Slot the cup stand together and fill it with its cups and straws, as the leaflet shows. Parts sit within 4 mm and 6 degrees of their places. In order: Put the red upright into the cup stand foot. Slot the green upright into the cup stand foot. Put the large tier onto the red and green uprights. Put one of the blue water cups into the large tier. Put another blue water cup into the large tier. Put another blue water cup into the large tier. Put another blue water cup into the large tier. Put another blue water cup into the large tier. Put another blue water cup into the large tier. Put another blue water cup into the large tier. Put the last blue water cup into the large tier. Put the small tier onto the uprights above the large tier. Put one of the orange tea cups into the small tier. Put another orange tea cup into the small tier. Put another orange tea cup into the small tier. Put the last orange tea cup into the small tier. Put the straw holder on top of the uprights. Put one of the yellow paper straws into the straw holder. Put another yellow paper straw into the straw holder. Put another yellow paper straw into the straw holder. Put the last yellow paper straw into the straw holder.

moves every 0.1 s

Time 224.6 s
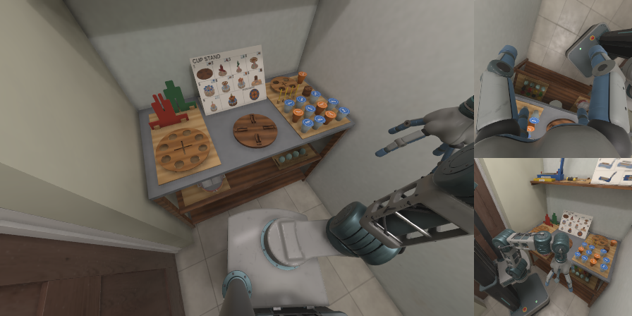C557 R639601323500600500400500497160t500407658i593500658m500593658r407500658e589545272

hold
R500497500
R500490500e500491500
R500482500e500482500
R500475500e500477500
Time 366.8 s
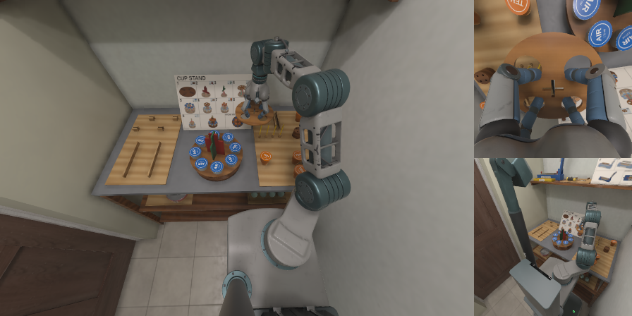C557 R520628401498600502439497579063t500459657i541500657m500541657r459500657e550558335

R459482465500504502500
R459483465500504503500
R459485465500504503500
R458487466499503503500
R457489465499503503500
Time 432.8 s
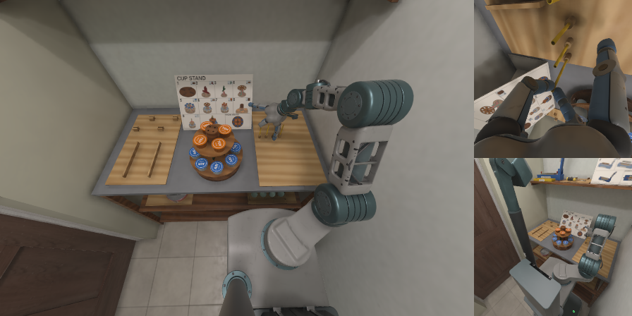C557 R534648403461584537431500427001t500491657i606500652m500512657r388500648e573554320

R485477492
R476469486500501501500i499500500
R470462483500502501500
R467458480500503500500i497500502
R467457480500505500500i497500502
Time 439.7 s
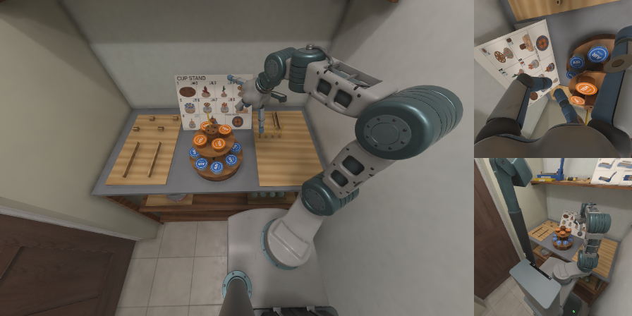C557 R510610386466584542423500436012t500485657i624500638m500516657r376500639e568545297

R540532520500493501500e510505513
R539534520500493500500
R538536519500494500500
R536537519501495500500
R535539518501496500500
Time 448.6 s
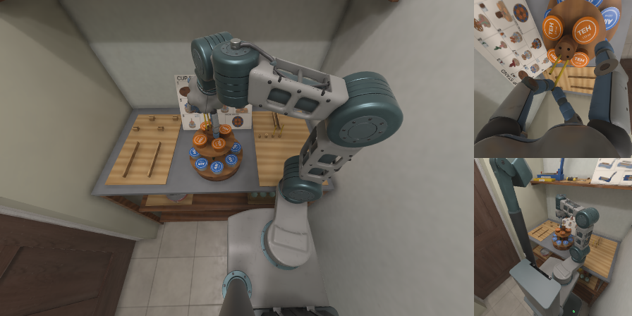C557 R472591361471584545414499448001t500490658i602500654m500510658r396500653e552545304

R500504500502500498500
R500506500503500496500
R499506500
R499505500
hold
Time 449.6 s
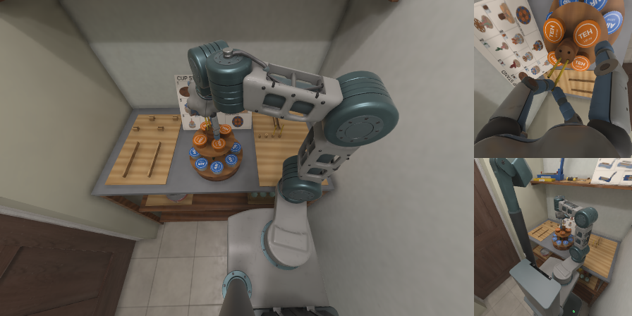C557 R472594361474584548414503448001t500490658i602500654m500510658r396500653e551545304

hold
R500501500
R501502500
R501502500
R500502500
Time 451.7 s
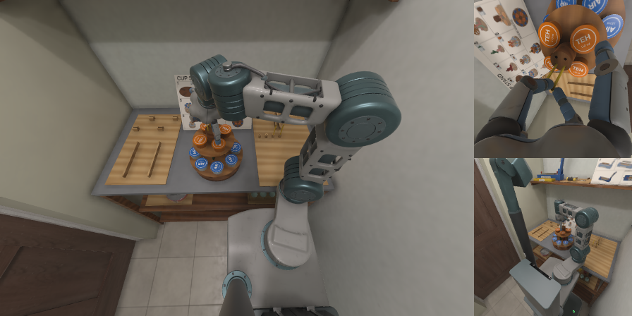C557 R472600361475584548414504448006t500488658i602500654m500513658r396500653e552545304

Rt500494499i511500493m500505499r490500494
Rt500497500i515500491m500502500r487500491
Rt500499500i516500489r484500489
Rt500501500i513500490r489500491
R500499500i508500493r494500495
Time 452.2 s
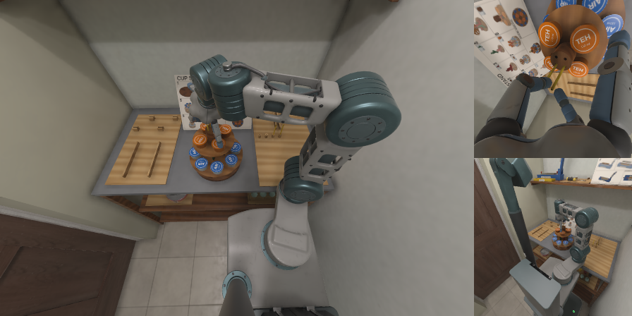C557 R472600361475584548415504448012t500484658i620500642m500516658r380500642e552545304

R500498500i505500495r495500496
R500494500
R500489500
R500481500i501500499
R501477501r499500499
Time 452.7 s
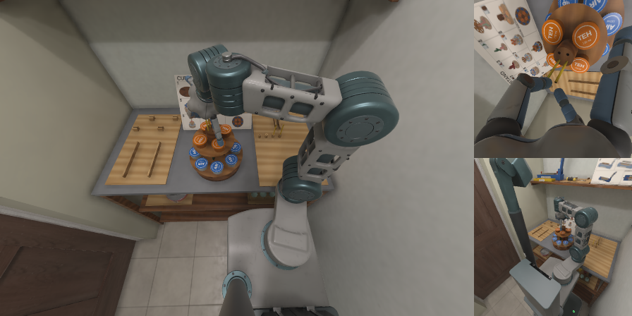C557 R472594361475584548415504448012t500484658i624500639m500516658r377500639e551545304

R507486502
R515498506
R527507512500499500500
R537512517500498501500
R544516521500497501500m500500499
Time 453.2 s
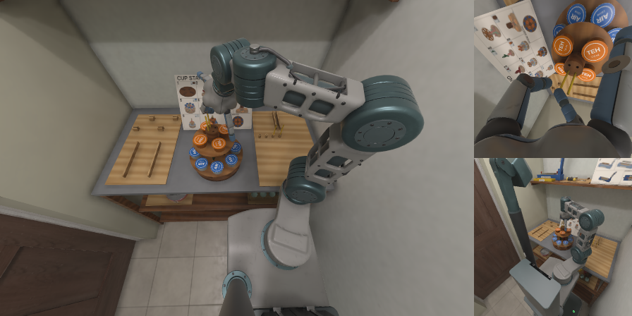C557 R484596366474584547415503447012t500484658i624500638m500516658r376500638e559545301

R546519522500496501500
R545521522500496501500
R544522522499495501500
R544523523499495501500
R544525524500495501500
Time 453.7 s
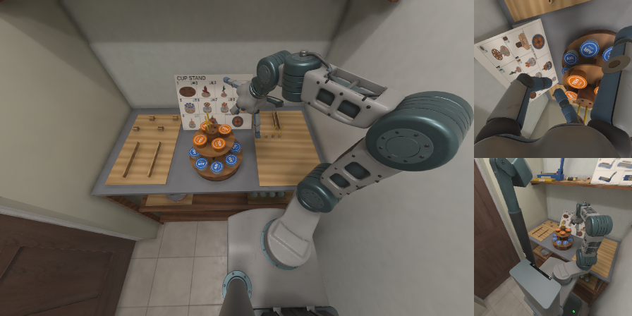C557 R507607378469584544420502440012t500484658i624500638m500515657r376500638e570545292

R542526524500495501500
R542527523499494501500
R541528522499494500500
R541529522500495500500
R540530522500496501500
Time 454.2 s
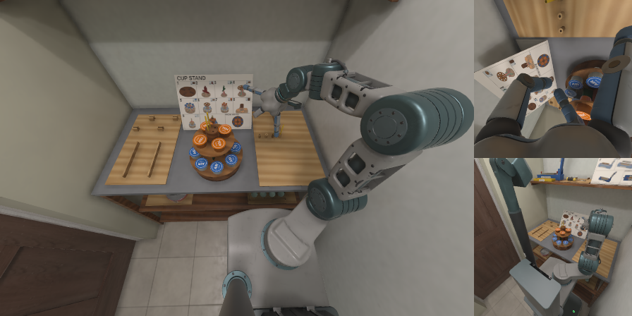C557 R528622390464584540426501432012t500484658i624500638m500515657r376500638e571545298

R540531522500496501500
R539532521500496501500
R538533519500496500500
R537534518500497500500
R535534516
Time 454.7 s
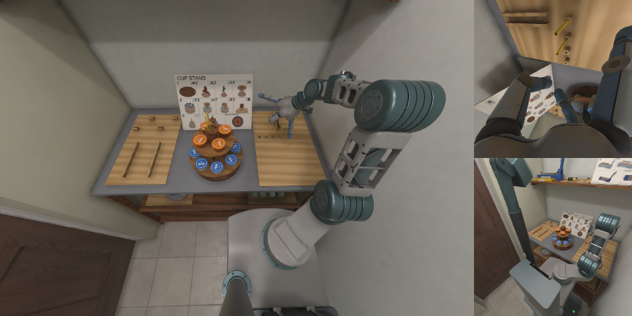C557 R548639401460584537431500427012t500484658i624500638m500515657r376500638e577550313

R527530512
R518523508
R508512504
R502504501
hold
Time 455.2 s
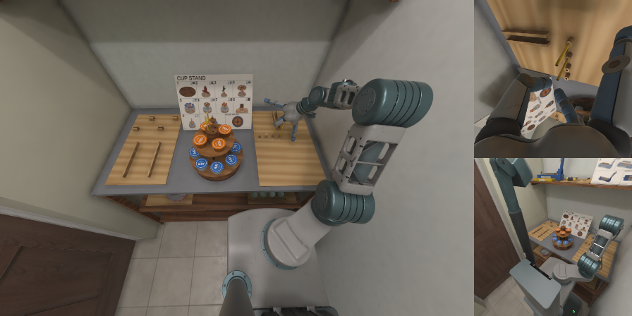C557 R554647404460584537431500427012t500484658i624500638m500515657r376500638e581554320

hold
hold
R500500500500499500500
hold
R500504500t500498500m500502500
R500511500
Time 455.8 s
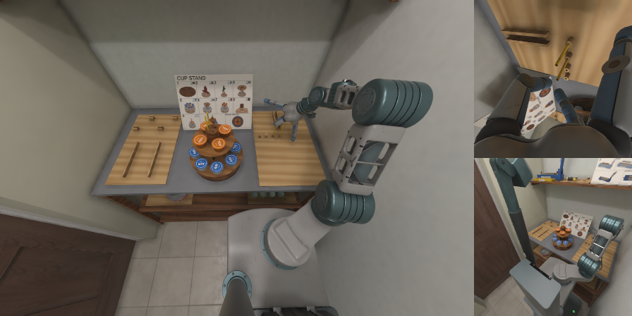C557 R554648404460584537432500427012t500484658i624500638m500516657r376500638e581554320

R499517500
R500518500
R500513500
hold
hold
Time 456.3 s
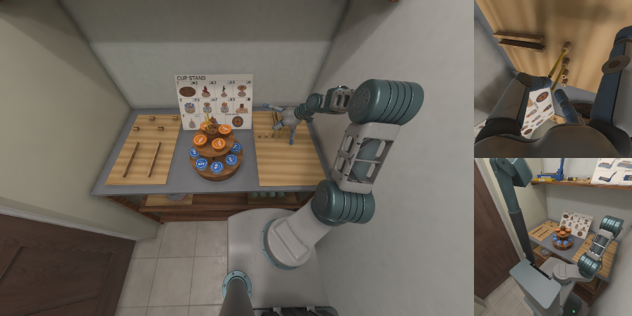C557 R554654404460584537432500427016t500483658i624500638m500517657r376500638e581556324

hold
Rt500505500m500496500
hold
Rt500505500m500496500
Rt500506500m500496500
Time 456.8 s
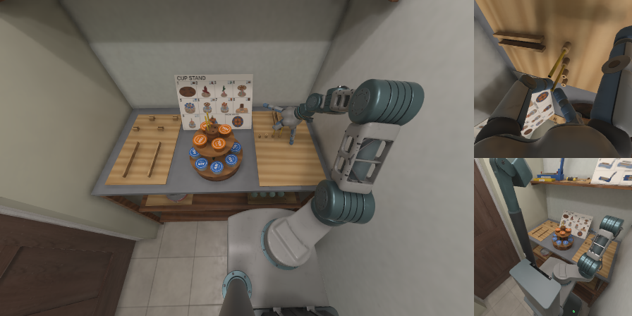C557 R554654404460584537432500427006t500488658i624500638m500514657r376500638e581556324

Rt500505500m500496500
Rt500506499m500495500
Rt500502498m500497498
Rt500505497i496500503m500492495r503500503
Ri493500506r506500506
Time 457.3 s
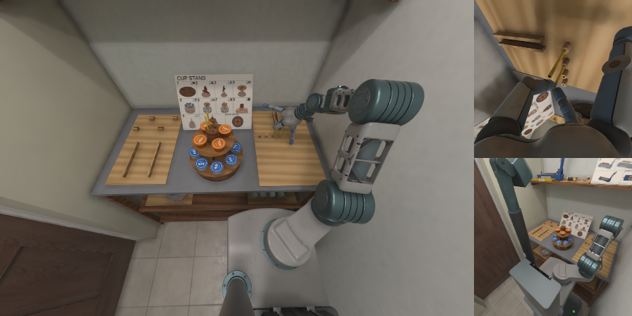C557 R554654404460584537432500427001t500491657i622500640m500512657r377500639e581556324

Rm500491496r507500506
Rt500506497i493500505m500492496r508500506
Ri493500505r506500505
R500496500i493500505r507500505
R500488500i493500505r507500505
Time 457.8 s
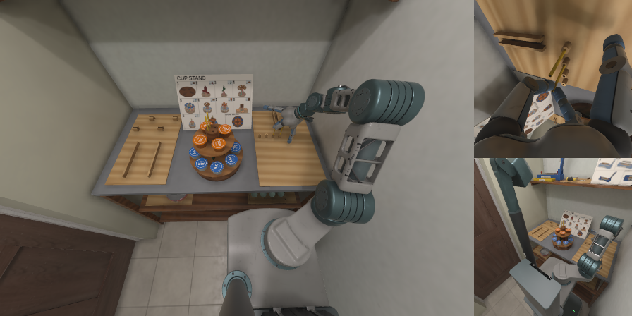C557 R554653404460584537432500427001t500491657i612500648m500511657r388500648e581556323

R500483500i493500505r504500502
R499482500i493500504r503500502
R495482498i495500503r503500502
R487482495r505500503
R477478491i497500501r503500501
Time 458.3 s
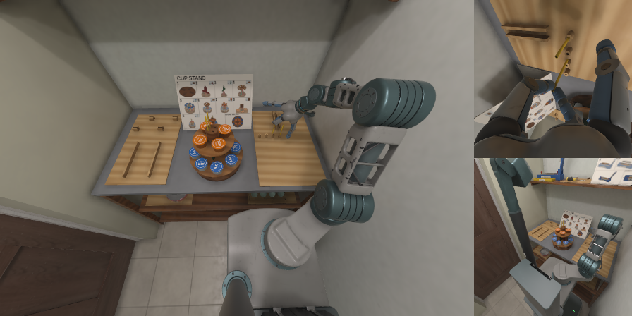C557 R551644402460584537432500427001t500491657i604500653m500511657r394500652e580553318

R468471487500501500500
R463465484500504500500r502500501e486487470
R460463482500507500500
R460462481500510500500
R459462481500512500500
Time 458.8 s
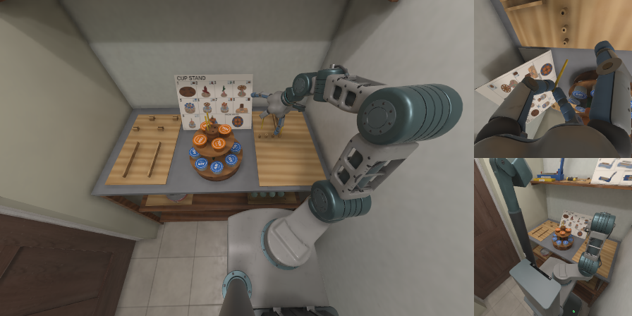C557 R531625394465584542423500436001t500491657i602500653m500511657r397500653e573546303

R460463480499512500500
R461463479499511500500
R460464479500510500500
R459465478500507500500
R459467477500504500500
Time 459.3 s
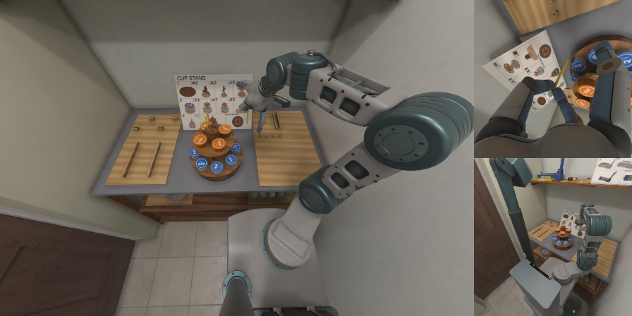C557 R511606382473584547413500450001t500491657i602500653m500511657r397500653e570545292

R459468477
R457470477
R455473476
R454478476
R455482477500500500500
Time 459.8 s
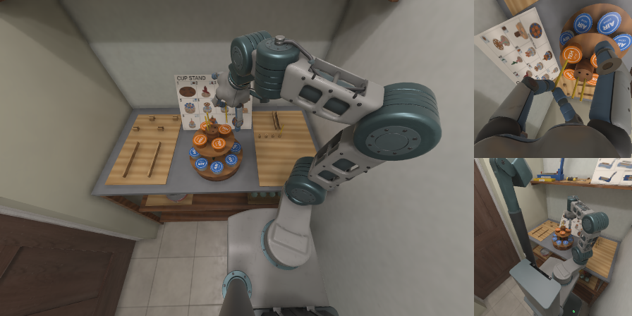C557 R488592369473584548413500450001t500491657i602500653m500511657r397500653e565545298

R461490480
R473499486
R485503493
hold
hold
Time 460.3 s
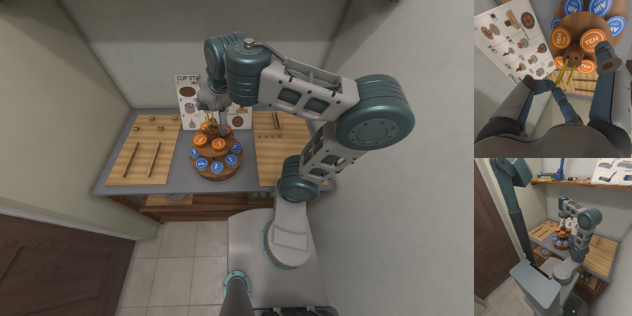C557 R478591364473584548413500451001t500491657i602500653m500511657r397500653e556545302

hold
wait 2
R501504501
R501508501
R501508501
R501505500
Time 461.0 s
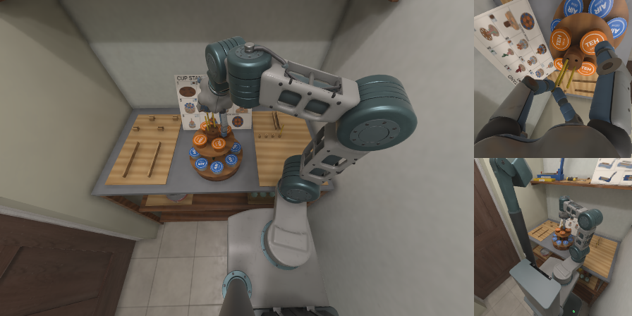C557 R479593365473584548413500451001t500491657i602500653m500511657r397500653e557545302

hold
R500501500
R499501500
R500503500
R500503500
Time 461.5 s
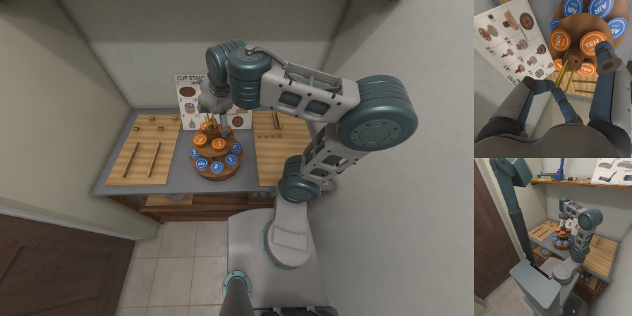C557 R479595365473584548413500451001t500491657i602500653m500511657r397500653e558545302

R500503500
hold
Rt500505498m500491496r501500500
hold
hold
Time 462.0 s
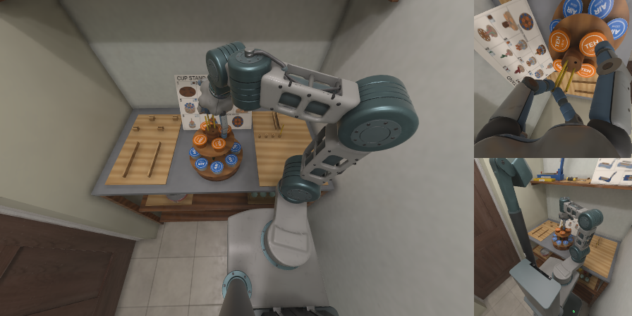C557 R479595365473584548413500451001t500491658i602500653m500511657r398500653e558545302

R501505500
R501510500
R501513500
R501512500499500500500
R501507500
